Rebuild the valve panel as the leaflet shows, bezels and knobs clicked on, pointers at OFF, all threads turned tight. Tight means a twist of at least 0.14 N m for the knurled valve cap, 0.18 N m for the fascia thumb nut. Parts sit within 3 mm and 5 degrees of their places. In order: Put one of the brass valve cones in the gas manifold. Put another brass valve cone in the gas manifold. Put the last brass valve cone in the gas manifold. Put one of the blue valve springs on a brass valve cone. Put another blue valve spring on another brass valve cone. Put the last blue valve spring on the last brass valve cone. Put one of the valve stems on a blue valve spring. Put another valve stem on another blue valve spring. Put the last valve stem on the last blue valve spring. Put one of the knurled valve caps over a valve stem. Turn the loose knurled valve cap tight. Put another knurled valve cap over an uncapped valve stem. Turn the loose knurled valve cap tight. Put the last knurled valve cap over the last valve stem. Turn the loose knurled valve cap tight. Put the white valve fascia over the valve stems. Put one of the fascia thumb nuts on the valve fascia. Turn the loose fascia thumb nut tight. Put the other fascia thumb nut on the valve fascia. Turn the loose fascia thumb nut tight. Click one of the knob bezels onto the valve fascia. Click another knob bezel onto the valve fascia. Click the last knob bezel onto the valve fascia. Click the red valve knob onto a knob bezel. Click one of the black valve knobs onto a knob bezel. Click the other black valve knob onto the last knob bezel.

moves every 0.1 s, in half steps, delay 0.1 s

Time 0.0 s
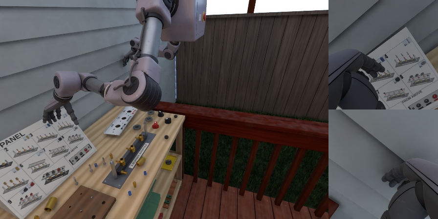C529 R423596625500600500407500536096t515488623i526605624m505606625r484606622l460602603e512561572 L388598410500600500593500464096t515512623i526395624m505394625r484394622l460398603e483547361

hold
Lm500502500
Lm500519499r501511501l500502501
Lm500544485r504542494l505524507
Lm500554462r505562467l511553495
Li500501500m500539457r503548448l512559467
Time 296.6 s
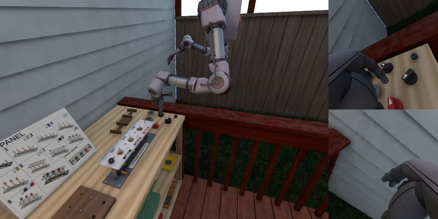C529 R525599640500600500407500537096t515488623i526605624m505606625r484606622l460602603e620577608 L493631488500600500499500400029t515484624i523423626m505456574r489460566l473462560e563570433

B500480500
hold
hold
hold
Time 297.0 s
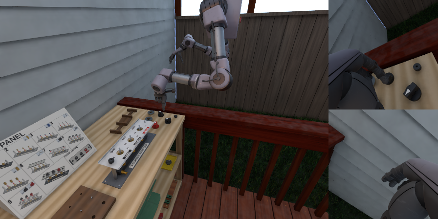C529 R527599647500600500407500537096t515488623i526605624m505606625r484606622l460602603e622577613 L495631495500600500499500400029t515484624i523423626m505456574r489460566l473462560e565570439

hold
hold
hold
L509498510500502500500
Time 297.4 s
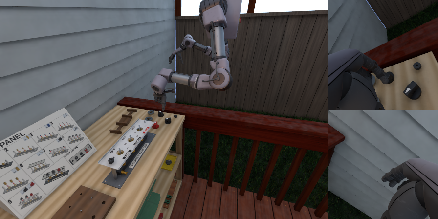C529 R527599646500600500407500537096t515488623i526605624m505606625r484606622l460602603e622577613 L495631494500600500499500400029t515484624i523423626m505456574r489460566l473462560e564570438

L518500525500506500500
L534522547500508500500
L547548563500510500500
L556564573500512500500
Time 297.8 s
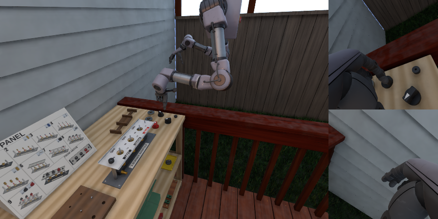C529 R527599646500600500407500537096t515488623i526605624m505606625r484606622l460602603e622577613 L500634500500600500495500400029t515484624i523423626m505456574r489460566l473462560e571576451

L555564575500514500500
L554564573500514500500
L551562569500512500500
L537558550500510500500
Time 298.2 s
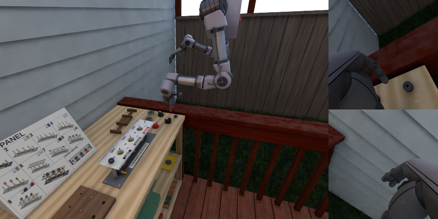C529 R527599646500600500407500537096t515488623i526605624m505606625r484606622l460602603e622577613 L510646514500600500486500401029t515484624i523423626m505456574r489460566l473462560e579580470

L522550531500508500500
L509530510
hold
hold
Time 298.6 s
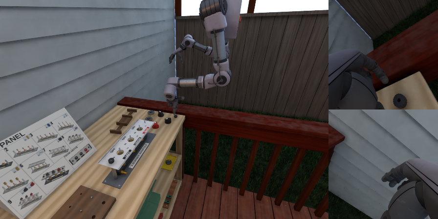C529 R527599646500600500407500537096t515488623i526605624m505606625r484606622l460602603e622577613 L515656521500600500481500402029t515484624i523423626m505456574r489460566l473462560e581581481

hold
hold
hold
L501518503t500496500i500503500
L502534505t500495500i500505500
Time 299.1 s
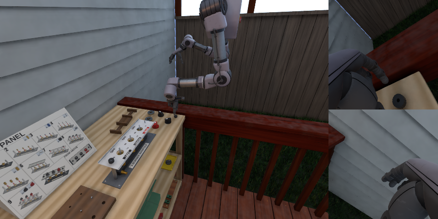C529 R527599646500600500407500537096t515488623i526605624m505606625r484606622l460602603e622577613 L515657521500600500481500402028t515483624i523423626m505456574r489460566l473462560e580581481

L502538505
L501532503t500496500i500505500
L500530500t500496500i500505500
L500528500t500496500i500505500
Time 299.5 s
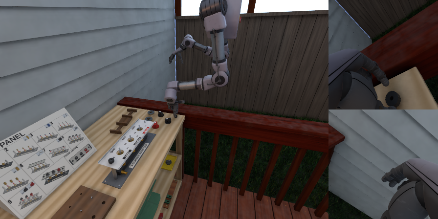C529 R527599646500600500407500537096t515488623i526605624m505606625r484606622l460602603e622577613 L516663522500600500481500402020t516478625i523429626m505456574r489460566l473462560e579581482

L498516499t499496500i499505500
Lt499496500i499505500
L500500500t500495500i500505500
Lt500495500i499505500
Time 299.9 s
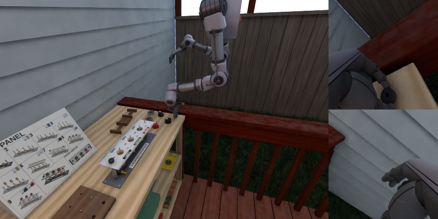C529 R527599646500600500407500537096t515488623i526605624m505606625r484606622l460602603e622577613 L516666522500600500481500402012t515473625i522436626m505456574r489460566l473462560e577582482

Lt501498499i500503499
Lt501494498i500507498m500500499r500500499l500500499
Lt501489497i499510496m500500497r500500497l500500497
L500496500t501488497i499511496
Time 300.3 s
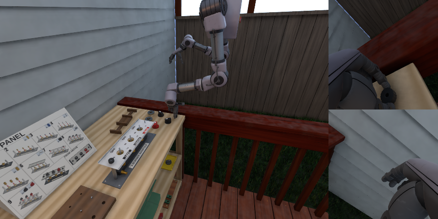C529 R527599646500600500407500537096t515488623i526605624m505606625r484606622l460602603e622577613 L516666522500600500481500402011t515472624i522437625m505456573r489460564l473462558e577582482

L500478500500492500500t501488497m500500497r500500497l500500498
L499460497500482500500t502488497m500500497r500500497l500500498
L490458487500464500500t503488497m500500497l500500498
L480462476500446500500m500500497r500500497l500500498
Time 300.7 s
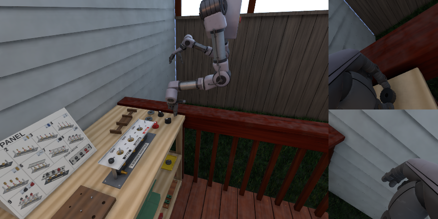C529 R527599646500600500407500537096t515488623i526605624m505606625r484606622l460602603e622577613 L516661522500600500489500401010t513472624i522438625m505456569r489460561l473462556e580581481

L472470464500434500500
L468476458500432500500i499511497m500500497r500499497l500499498
L466478457500436500500
L464478457500436500500m500500497r500499498l500499498
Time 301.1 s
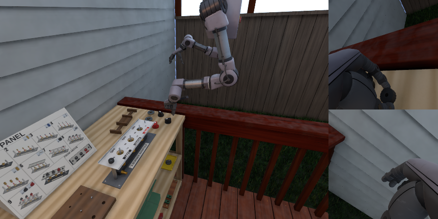C529 R527599646500600500407500537096t515488623i526605624m505606625r484606622l460602603e622577613 L510655514500600500533500406010t514472624i522437625m505456566r488459558l473462553e587578475

L464478457500434500500
L466480457499434502500
L464478457497434501500m500499499r500498499l500499499
L464478457497432501500
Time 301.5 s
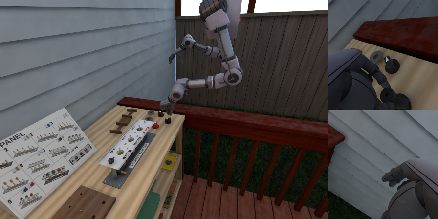C529 R527599646500600500407500537096t515488623i526605624m505606625r484606622l460602603e622577613 L501650504500600500576500435010t514472624i522437626m505456563r488458556l472461552e593576471

L465480459499434502500
L467480460499434502500
L466480457498434499500
L464478457498434499500
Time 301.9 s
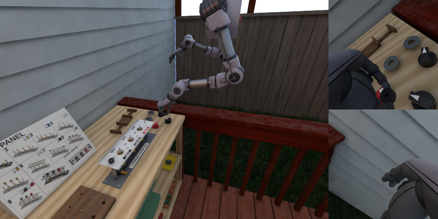C529 R527599646500600500407500537096t515488623i526605624m505606625r484606622l460602603e622577613 L494645496500600501597500476010t514472624i522437626m505455563r488457555l472460551e594576473

L462478456497434501500
L462480456497432501500
L464480457498434499500
L464478457498434499500
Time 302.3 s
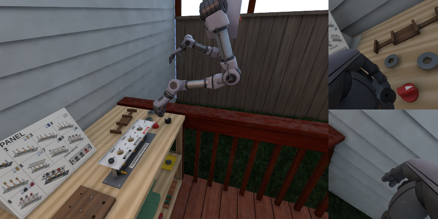C529 R527599646500600500407500537096t515488623i526605624m505606625r484606622l460602603e622577613 L487641487500600501597500522010t514472624i522437626m505455563r488457555l472460551e589578474

L465478455498432499500
L464480457498432499500
L464478457498432499500
L464478457496434498500
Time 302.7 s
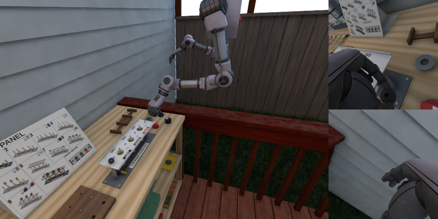C529 R527599646500600500407500537096t515488623i526605624m505606625r484606622l460602603e622577613 L479636478499600501577500564010t514472624i522437626m505455563r488457555l472460551e578581475

L465478455496434498500
L464478457498434499500
L464480457499432497500
L467484460499434497500
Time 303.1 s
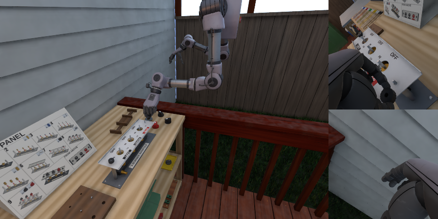C529 R527599646500600500407500537096t515488623i526605624m505606625r484606622l460602603e622577613 L472632469499600501539500592010t514472624i522437626m505455563r488457555l472460551e563583474

L474500469499438497500
L484514480499444497500
L495516491499464497500
L499506497
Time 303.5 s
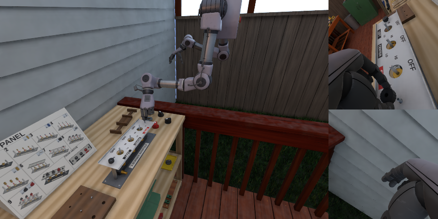C529 R527599646500600500407500537096t515488623i526605624m505606625r484606622l460602603e622577613 L468633465500600500503500600010t514472624i522437626m505455563r488457555l472460551e550582475

hold
L500500500500500500500
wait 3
L497502503
L495504507t504489498i499512496
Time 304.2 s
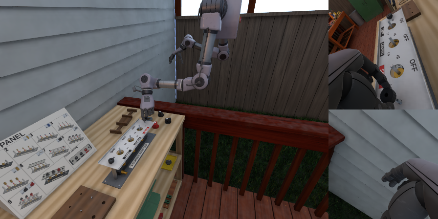C529 R527599646500600500407500537096t515488623i526605624m505606625r484606622l460602603e622577613 L468633465500600500502500600010t514472624i522437626m505455563r488457555l472460551e550582475

L492506508
L495508507
L496510505
L497510503
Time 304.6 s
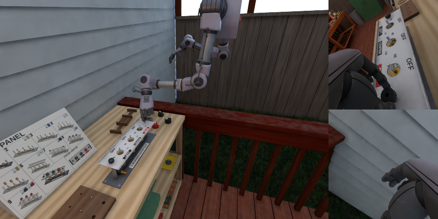C529 R527599646500600500407500537096t515488623i526605624m505606625r484606622l460602603e622577613 L467635466500600500502500600011t516472625i522437626m505455563r488457555l472460551e549582477

L500512500t501488497
L500512500
L500512500
L500510500
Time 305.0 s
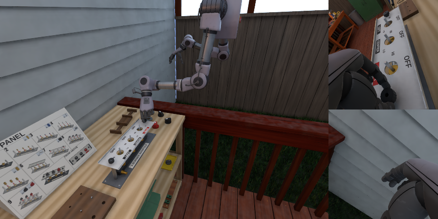C529 R527599646500600500407500537096t515488623i526605624m505606625r484606622l460602603e622577613 L467638466500600500502500600011t515472624i522437626m505455563r488457555l472460551e548582478

L500510500
L500500500
hold
hold
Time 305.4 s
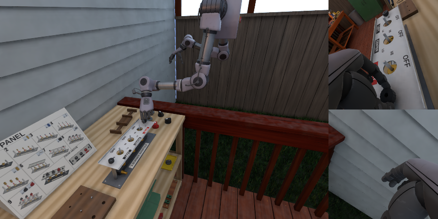C529 R527599646500600500407500537096t515488623i526605624m505606625r484606622l460602603e622577613 L467638466500600500502500600010t514472624i522438625m505455563r488457555l472460551e548582478

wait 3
L500500500500502500500
L501500498500516500500
L501500498500538500500
L499502497500574500500
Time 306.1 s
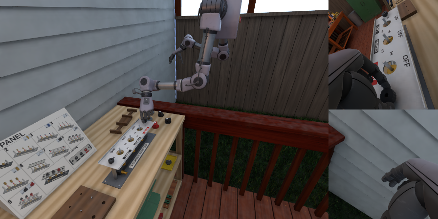C529 R527599646500600500407500537096t515488623i526605624m505606625r484606622l460602603e622577613 L467638466500600500510500600011t515472624i522438625m505455563r488457555l472460551e551583476

L497502497500604500500
L497502497500622500500
L497500497502624501500
L496500498502626501500
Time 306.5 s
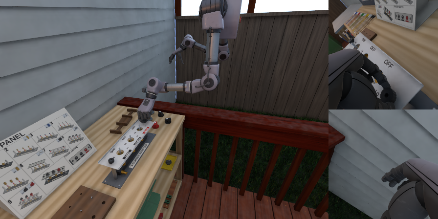C529 R527599646500600500407500537096t515488623i526605624m505606625r484606622l460602603e622577613 L466638466501600499574500568011t515472624i522438625m505455563r488457555l472460551e565580461

L496502500502626501500
L497502501502622501500
L497500501502618501500
L497500501503612499500
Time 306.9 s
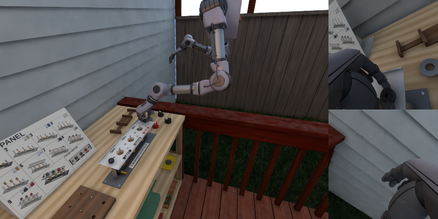C529 R527599646500600500407500537096t515488623i526605624m505606625r484606622l460602603e622577613 L466638466501600499600499498011t515472624i522438625m505455563r488457555l472460551e567573444

L497502501503604499500
L497502501503600499500
L499500502503602499500
L501500503501606498500
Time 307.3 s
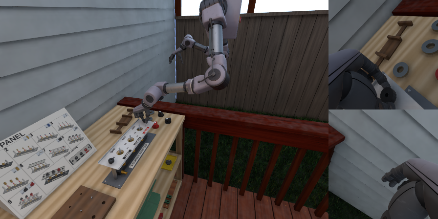C529 R527599646500600500407500537096t515488623i526605624m505606625r484606622l460602603e622577613 L465638466500600499565499424011t515472624i522438625m505455563r488457555l472460551e551561427

L500500504501614498500
L500500504502622496500
L502500505502626496500
L503500503502628496500
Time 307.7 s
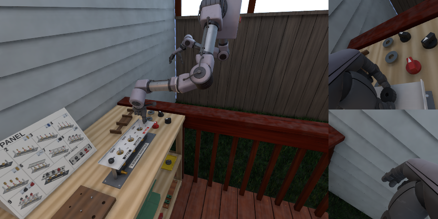C529 R527599646500600500407500537096t515488623i526605624m505606625r484606622l460602603e622577613 L465638467499600499490499400010t515472624i522437626m505455563r488457555l472460551e533565438

L503500503499628497500
L503500503499622497500
L504498502500582496500
Lt500489497
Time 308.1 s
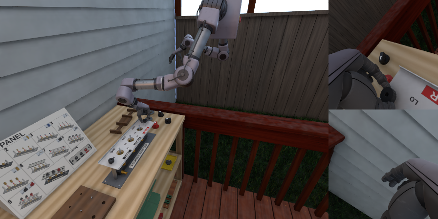C529 R527599646500600500407500537096t515488623i526605624m505606625r484606622l460602603e622577613 L466638468499600501418499442010t516472624i522437626m505455563r488457555l472460551e520569457

L502500501497508497500
hold
hold
L500500500500498500500t501491498i499509497
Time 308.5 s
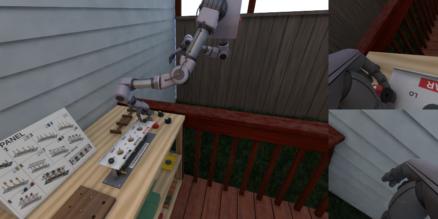C529 R527599646500600500407500537096t515488623i526605624m505606625r484606622l460602603e622577613 L466638467500600500414500449011t514472624i522438625m505455563r488457555l472460551e519569459

Lt501496499i500503499
L500500500500498500500t500501500i500499500
L499500502500494500500
L499500502500484500500t500501500i500499500
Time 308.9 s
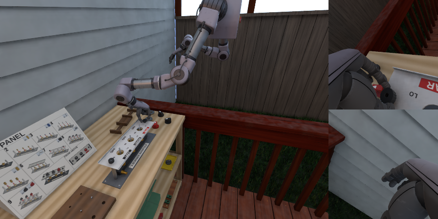C529 R527599646500600500407500537096t515488623i526605624m505606625r484606622l460602603e622577613 L466638468500600500415500447013t514473624i522436626m505455563r488457555l472460551e519569458

L498500499500466500500
L499500497499432502500t500502500i500498500
L498500495499400502500t500504500i500495500m500501503r500501502l500501502
L498500495500382500500t501503500m500500506r500503506l500501504
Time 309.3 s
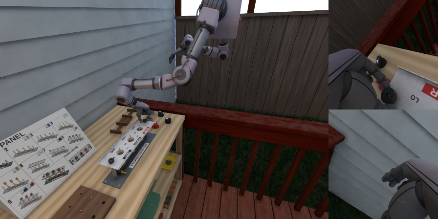C529 R527599646500600500407500537096t515488623i526605624m505606625r484606622l460602603e622577613 L465638468500600499437499422015t514475624i522434626m505455563r488457556l472460551e526567447

L497498497502378501500t501501500m500500506r500503506l500501504
L499498497502378501500m500500506r500502506l500501505
L502500496502380501500m500501505r500500505l500501504
L502500496501386503500m500501504l500501503
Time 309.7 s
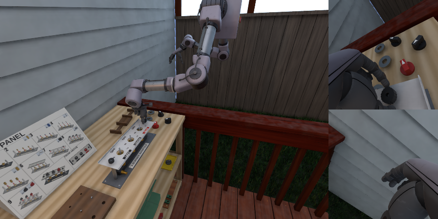C529 R527599646500600500407500537096t515488623i526605624m505606625r484606622l460602603e622577613 L465638467501600498507498400019t515477624i522431626m505456570r489460562l473462556e538563433

L502500496500392504500r500500502
L501498498500392504500l500500501
L503498499501396503500
L502500501501392503500
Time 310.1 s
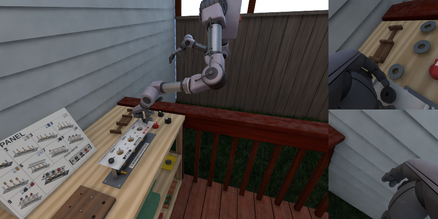C529 R527599646500600500407500537096t515488623i526605624m505606625r484606622l460602603e622577613 L465638466501600500581499441018t515477624i522431626m505457574r489460566l473462559e559565431

L503500499498390504500
L503500499497386503500
L503500499497382503500
L502500501497380501500
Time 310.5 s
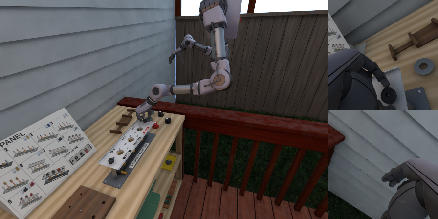C529 R527599646500600500407500537096t515488623i526605624m505606625r484606622l460602603e622577613 L466638465501600501599499515018t515477624i522431626m505457574r489460566l473462559e568576450

L504500502497378501500
L504498502497376501500
L503498503496378498500
L503498503496394498500
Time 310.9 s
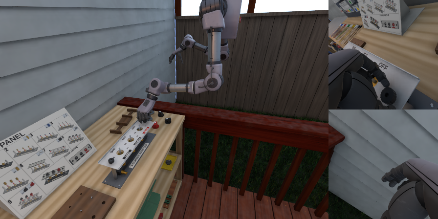C529 R527599646500600500407500537096t515488623i526605624m505606625r484606622l460602603e622577613 L467638465500600501554499584018t515477624i522431626m505457574r489460566l473462559e559582470

L501498503496440498500
L503500499
hold
hold
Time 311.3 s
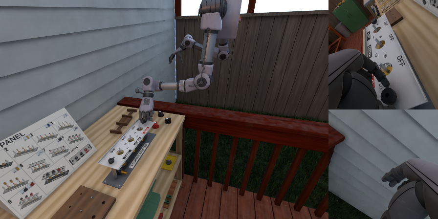C529 R527599646500600500407500537096t515488623i526605624m505606625r484606622l460602603e622577613 L467638466500600500520500598018t515477624i522431626m505457574r489460566l473462559e553583475

hold
Lt500499500i500501500
L500500500500502500500t500495500i499505500
Lt500495500
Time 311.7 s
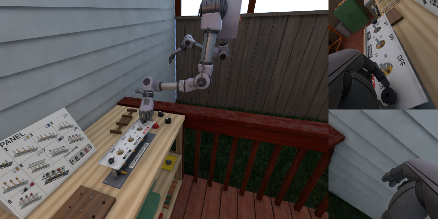C529 R527599646500600500407500537096t515488623i526605624m505606625r484606622l460602603e622577613 L467638466500600500520500598016t515475624i522432626m505457574r489460566l473462559e553583475

L500500500500504500500t500495500i499506500
L500500500500506500500t500501500i499506500
L501500498500512500500t500498499i500502499
L500500500500522500500t501493498i500506498m500500499r500500499l500500499
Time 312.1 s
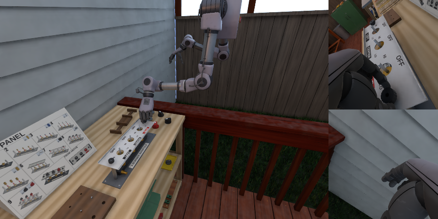C529 R527599646500600500407500537096t515488623i526605624m505606625r484606622l460602603e622577613 L467638466500600500525500597013t515474625i522436626m505457574r489460566l473462559e554583475

L500500500500538500500t501488497i499509496m500500497r500500497l500500497
L496500498500570500500t501487497i499511496
L497500497500598500500t501489497m500500497r500500497l500500498
L496500498502616501500m500500497r500500497l500500498
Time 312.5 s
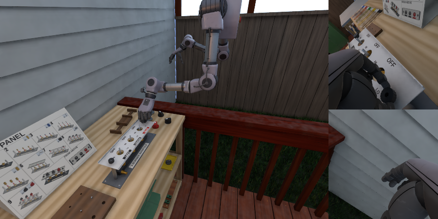C529 R527599646500600500407500537096t515488623i526605624m505606625r484606622l460602603e622577613 L467638466501600499565500576010t514472624i522437625m505457571r489460563l473462557e562582467

L496500498502620501500m500500497l500500498
L496498500502620501500i499511497m500500497r500500497l500500498
L495498502502620501500
L495498502504614502500m500500497r500499497l500499498
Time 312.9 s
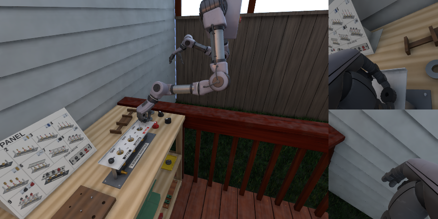C529 R527599646500600500407500537096t515488623i526605624m505606625r484606622l460602603e622577613 L466638466501600499600499503010t514472624i522436625m505457567r489460559l473462554e567574446

L495498502504612500500
L497500503503606499500
L497500503501606498500m500499498r500499499l500499498
L498500504501606498500
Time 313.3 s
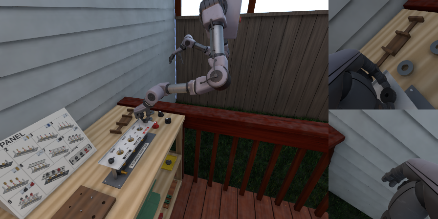C529 R527599646500600500407500537096t515488623i526605624m505606625r484606622l460602603e622577613 L465638466500600499574499433010t515472624i522437625m505456564r488459557l473461552e556563429

L498498504503608499500
L500498504503614497500m500499499r500499499l500499499
L500498504503618497500
L502498505501618498500
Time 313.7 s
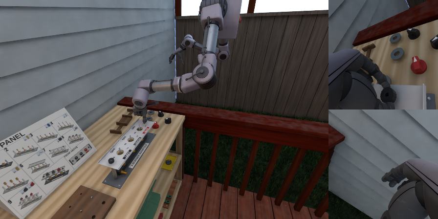C529 R527599646500600500407500537096t515488623i526605624m505606625r484606622l460602603e622577613 L465638467499600499506499400011t515472624i522437625m505455563r488457556l472460550e539563432

L502498505501620498500
L502498505499620497500
L503498503500622496500
L503498503498600495500
